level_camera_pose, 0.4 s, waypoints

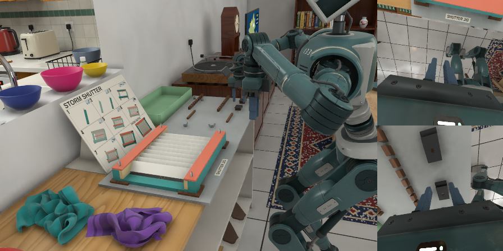R 237 557 1638, -1 100 0, 94 1 -33, 42. L 179 363 924, 0 100 0, 41 0 91, 18. Base. Camera 616, -2 39 92, 100 5 0
R559639659499600500594501467042 L545591481500600500541500591018 B500500500

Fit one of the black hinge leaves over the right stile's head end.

R560646660500600500594500466042
